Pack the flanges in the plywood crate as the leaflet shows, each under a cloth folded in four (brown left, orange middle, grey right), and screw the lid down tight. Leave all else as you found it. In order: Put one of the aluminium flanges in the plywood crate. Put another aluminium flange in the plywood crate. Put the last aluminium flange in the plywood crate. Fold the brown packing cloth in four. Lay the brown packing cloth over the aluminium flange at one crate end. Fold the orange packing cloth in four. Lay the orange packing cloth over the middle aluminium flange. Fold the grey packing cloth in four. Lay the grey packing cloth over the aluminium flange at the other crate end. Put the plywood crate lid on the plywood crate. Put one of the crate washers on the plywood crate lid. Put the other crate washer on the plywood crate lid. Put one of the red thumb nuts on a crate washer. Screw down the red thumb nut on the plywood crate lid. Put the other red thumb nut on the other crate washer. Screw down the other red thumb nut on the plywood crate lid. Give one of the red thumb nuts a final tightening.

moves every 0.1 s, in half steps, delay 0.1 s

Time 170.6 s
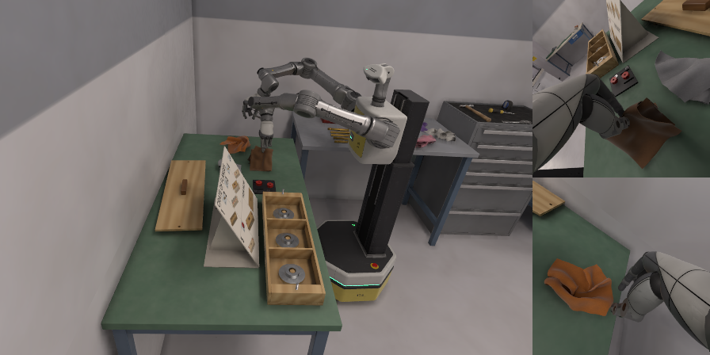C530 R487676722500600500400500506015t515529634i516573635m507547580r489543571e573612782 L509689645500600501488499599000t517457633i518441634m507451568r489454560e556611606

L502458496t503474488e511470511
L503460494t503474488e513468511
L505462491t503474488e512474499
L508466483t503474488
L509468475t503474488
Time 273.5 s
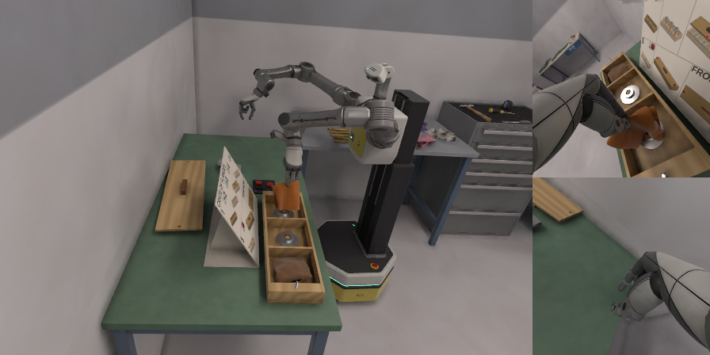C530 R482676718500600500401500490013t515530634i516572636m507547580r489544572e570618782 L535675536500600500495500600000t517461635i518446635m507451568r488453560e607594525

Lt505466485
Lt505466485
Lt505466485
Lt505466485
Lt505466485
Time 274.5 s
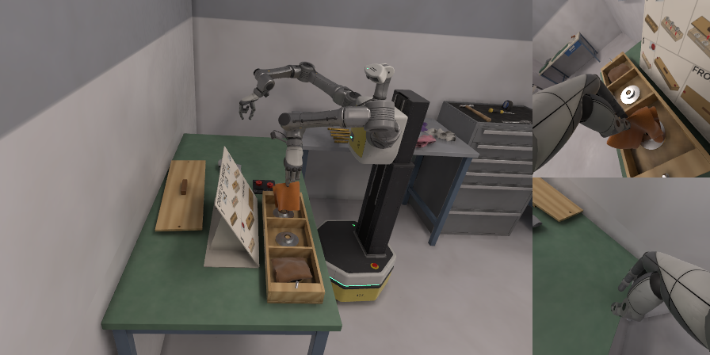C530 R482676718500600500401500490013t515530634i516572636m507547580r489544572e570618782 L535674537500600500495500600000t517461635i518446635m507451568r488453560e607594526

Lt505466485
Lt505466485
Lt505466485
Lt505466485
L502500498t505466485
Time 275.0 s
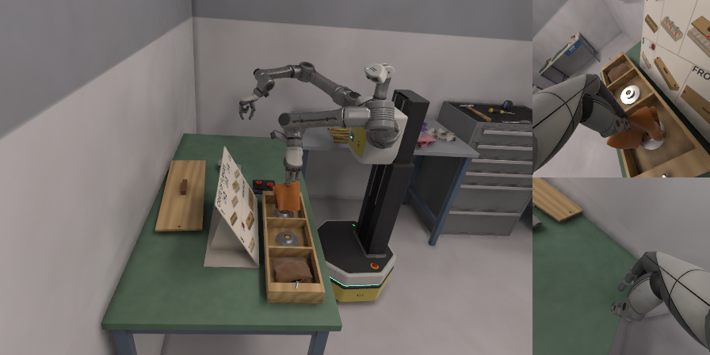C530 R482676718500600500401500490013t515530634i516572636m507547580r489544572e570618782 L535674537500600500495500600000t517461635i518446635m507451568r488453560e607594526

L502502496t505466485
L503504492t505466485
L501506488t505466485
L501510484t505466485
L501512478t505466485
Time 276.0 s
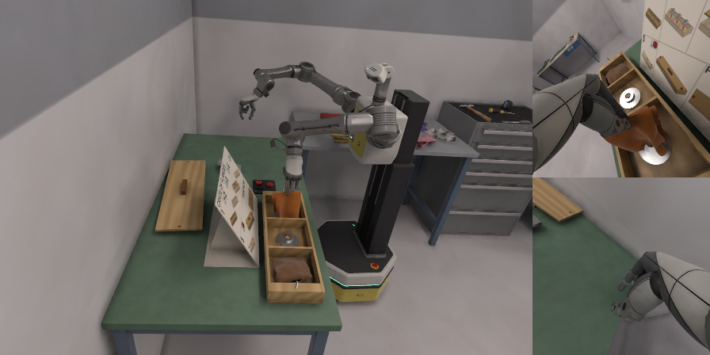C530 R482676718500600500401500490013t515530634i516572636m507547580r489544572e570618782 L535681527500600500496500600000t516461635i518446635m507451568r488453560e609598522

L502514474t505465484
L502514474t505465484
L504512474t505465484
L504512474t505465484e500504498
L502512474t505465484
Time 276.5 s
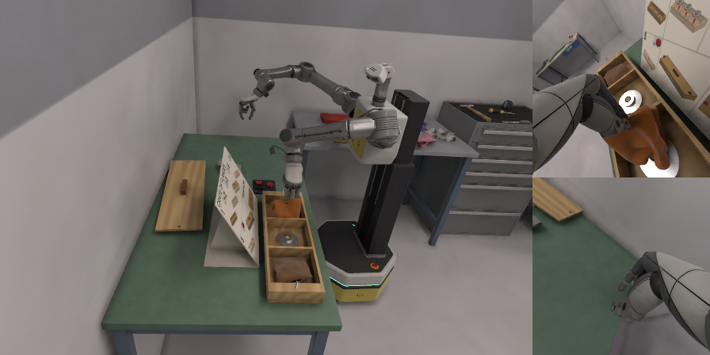C530 R482676718500600500401500490013t515530634i516572636m507547580r489544572e570618782 L535685520500600500496500600000t516461635i518446635m507451568r488453560e610600521

L502510474t505465484e503516492
L504510472t505465484e505524486
L506510470t505465484
L504510472t505465484
L504510472t505465484
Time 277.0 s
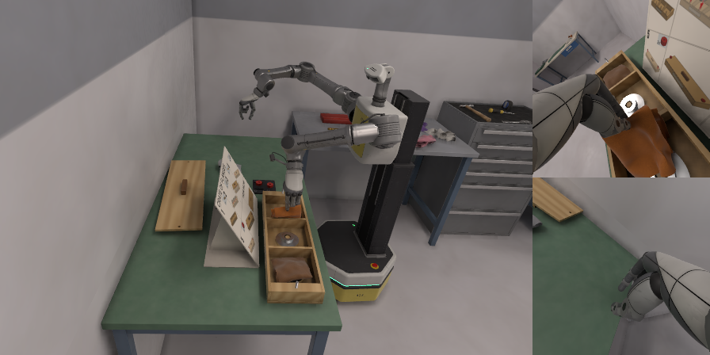C530 R482676718500600500401500490013t515530634i516572636m507547580r489544572e570618782 L535688512500600500496500600000t516461635i518446635m507451568r488453560e612604518

L504510472t505465484
L504510472t505465484
L504508472t505465484
L504508472t505465484
L504510472t505465484
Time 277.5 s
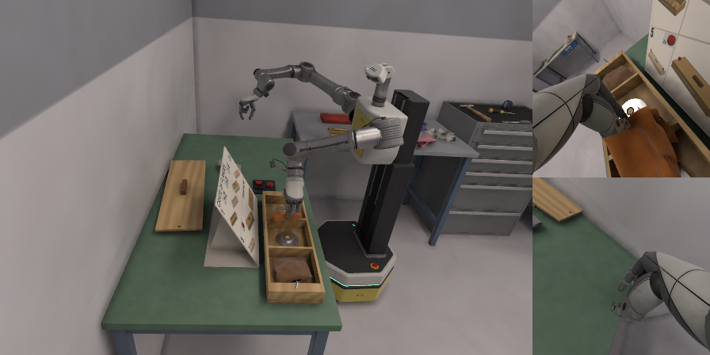C530 R482676718500600500401500490013t515530634i516572636m507547580r489544572e570618782 L535692504500600500496500600000t516461635i518446635m507451568r488453560e614606516

L502510472t505465484
L504508472t505465484
L504508472t505465484
L504510474t505465484
L504510474t505465484
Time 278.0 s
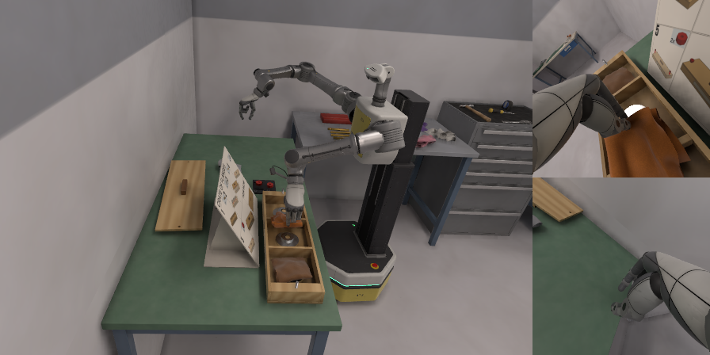C530 R482676718500600500401500490013t515530634i516572636m507547580r489544572e570618782 L536695497500600500496500600000t516461635i518446635m507451568r488453560e614608515

L504512472t505465484
L504512472t505465484
L504512474t505465484
L504514476t505465484
L504514476t505465484
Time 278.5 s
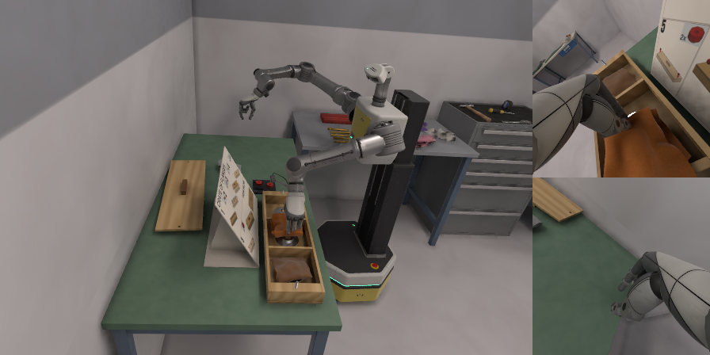C530 R482676718500600500401500490013t515530634i516572636m507547580r489544572e570618782 L536699489500600500496500600000t516461635i518446635m507451568r488453560e615611514

L502514476t505465484
L503512480t505465484
L503510486t505465484
L503508490t505465484
L503506492t505465484
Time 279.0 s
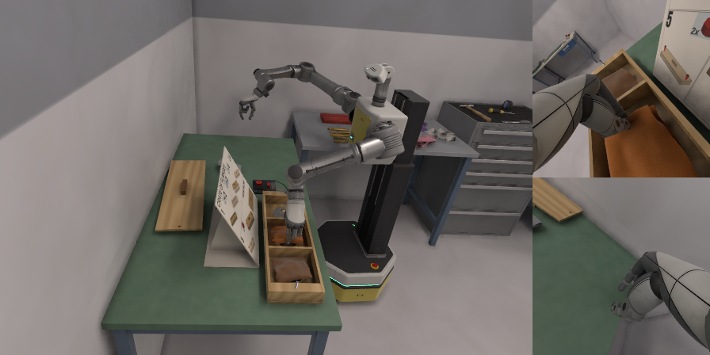C530 R482676718500600500401500490013t515530634i516572636m507547580r489544572e570618782 L536703484500600500496500600000t516461635i518446635m507451568r488453560e614613514

Lt505465484
Lt505465484
Lt505465484
Lt505465484
Lt504466485i506531483
Lt503476490i504521490m500501503r501502503
L502496500t500492497i500501498m500501506r501503507
Lt499503499i498489500m500501510r501503510
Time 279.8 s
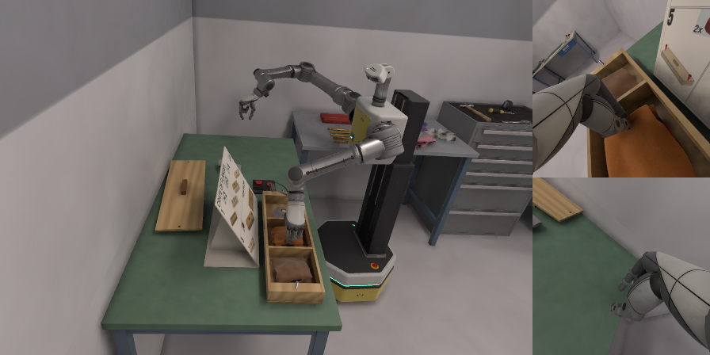C530 R482676718500600500401500490013t515530634i516572636m507547580r489544572e570618782 L536703483500600500496500600000t517461635i518445635m507452570r489455563e614613514

Lt499505500i498487500m500499508r500502507
Lt499506500i499488500m500500503r500500505
Li499494500m499500502
Lt500501500i500499500r500500501
Lm500500502
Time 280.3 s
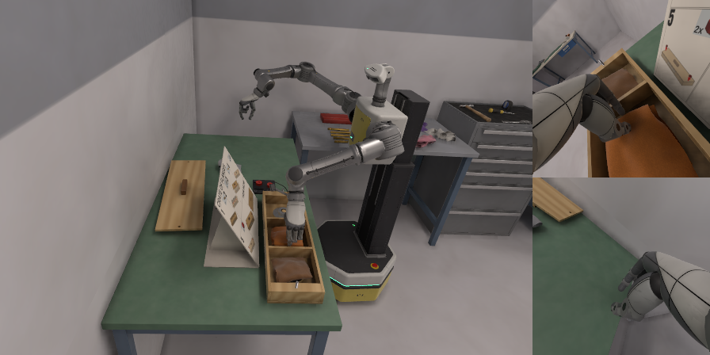C530 R482676718500600500401500490013t515530634i516572636m507547580r489544572e570618782 L536703483500600500496500600008t516466634i517432635m506452579r489456571e614613514

L502498500i500501500m500501501
L502496498m500501501
L502496496
hold
L502496498
hold
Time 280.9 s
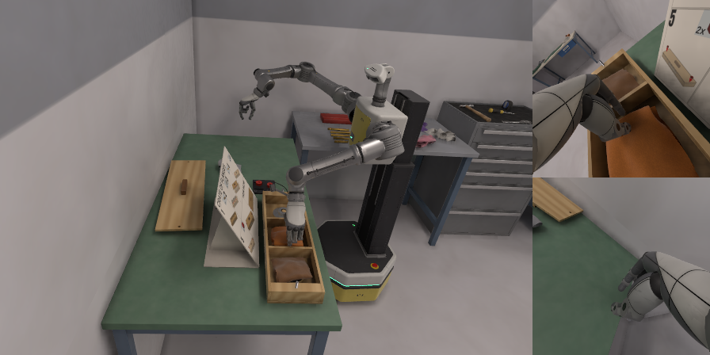C530 R482676718500600500401500490013t515530634i516572636m507547580r489544572e570618782 L536703482500600500496500600007t516466634i517433635m507453580r489457571e614613513

hold
hold
L502490500
L502484500
L502474502e498488506
L504468502
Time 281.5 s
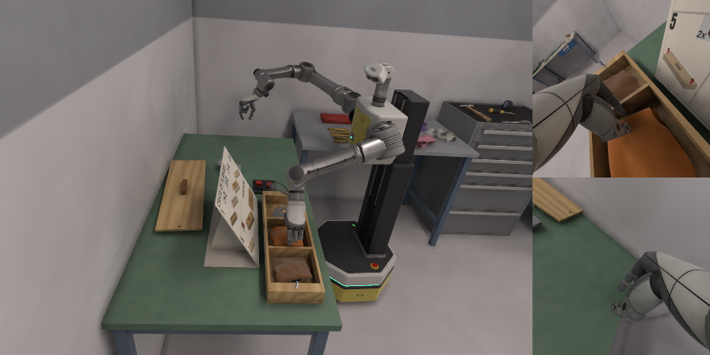C530 R482676718500600500401500490013t515530634i516572636m507547580r489544572e570618782 L536701482500600500496500600007t516466634i517433635m507453580r489457571e615612514

L502458504
L502454506
L501456512
L501458520
L502462528
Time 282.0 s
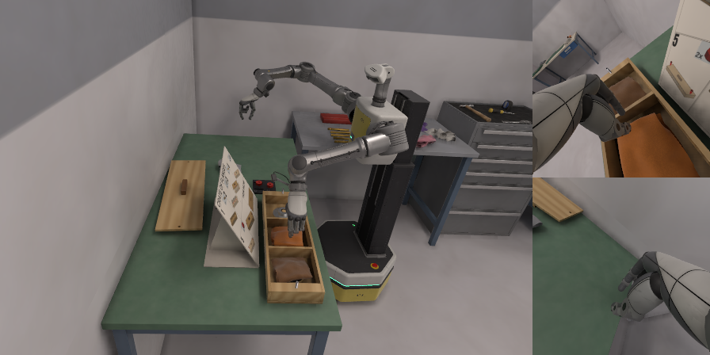C530 R482676718500600500401500490013t515530634i516572636m507547580r489544572e570618782 L536690484500600500496500600007t516466634i517433635m507453580r489457571e618608514

L500464534
L500466538
L500466538
L502472532
L502476526
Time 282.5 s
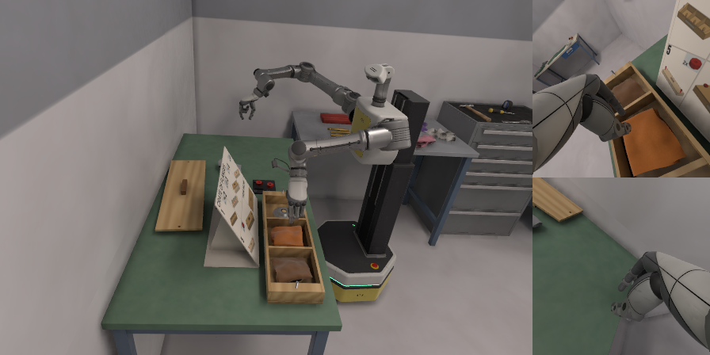C530 R482676718500600500401500490013t515530634i516572636m507547580r489544572e570618782 L536681493499600500496500600007t516466634i517433635m507453580r489457571e619605515

L503482520502500498500
L501486514
L501492508
hold
hold
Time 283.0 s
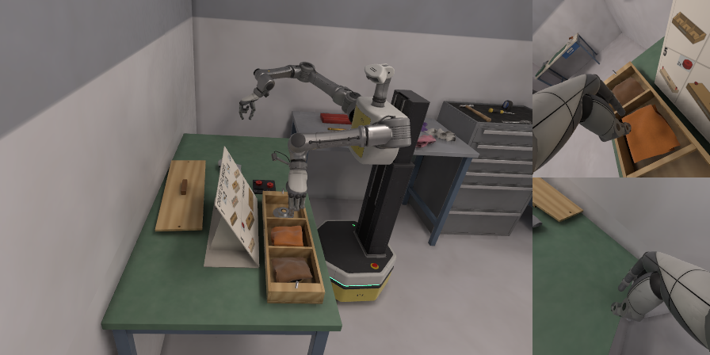C530 R482676718500600500401500490013t515530634i516572636m507547580r489544572e570618782 L536678497500600501496499600007t516466634i517433635m507453580r489457571e619604515

hold
R502498498 L501496512500506500500t499504500i499496500
R502498496500498500500 L498494524500510500500t499506500i499494500
R504498494 L498490538500516500500
R504500492 L497490550500520500500e502488504
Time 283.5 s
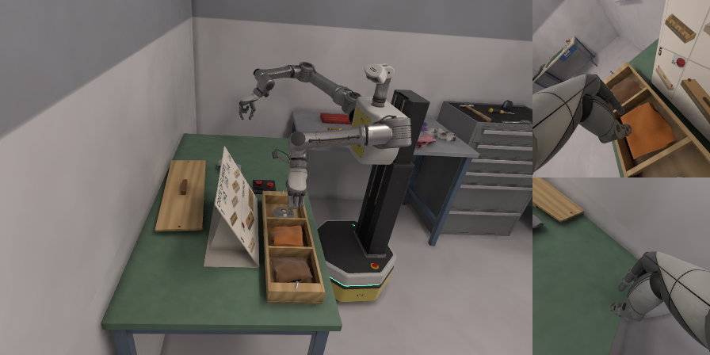C530 R483676717500600500401500489013t515530634i516572636m507547580r489544572e570618782 L535677501500600500503500600015t515471634i516428635m507453580r489457571e620604515

R505498488500498500500 L496488564500524500500e500486506
R503498486 L495486572500528500500e498488506
R503498486500496500500 L495484576500532500500e498490506
R505498486 L495484578500532500500e496490506
R505498484500498502500 L495484578500532500500e492490507
